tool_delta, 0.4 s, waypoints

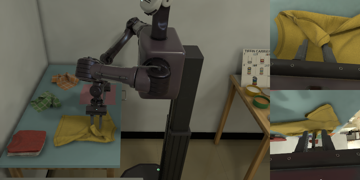R -177 936 1212, -3 62 -79, 100 0 -4, 30. L -177 965 1021, -1 93 -38, -100 0 4, 33. Base. Camera 1868, 2 57 82, 100 -4 0

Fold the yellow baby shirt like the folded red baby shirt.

R500500500499501501500 L504500485500493500500 B500500500
